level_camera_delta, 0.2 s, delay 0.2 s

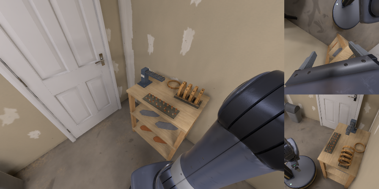R 475 373 217, 0 100 0, -99 0 -17, 110. Base. Head -10 43. Camera 711, 0 68 73, 100 0 0

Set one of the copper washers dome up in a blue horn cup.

R500500500500500500500 B576605368
